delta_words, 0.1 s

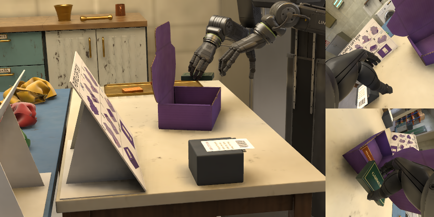R 116 383 1875, -42 90 10, -22 0 -98, 51, tips 13 2 105, 17 65 106, 4 66 105, -11 61 102, -23 63 91. L 195 296 1464, -17 99 -2, 98 17 10, 70, tips 12 2 104, 17 -81 105, 3 -81 106, -10 -81 102, -23 -81 89. Base. Camera 497, -1 26 97, 100 3 0

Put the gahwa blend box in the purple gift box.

R left 11 up 3 near 55 tipaway 0 close 15t501518500i500486497m500497499r500499500l500500500 L right 0 open 1t500500500i500500500m500500500r500500500l500501501 B500500500
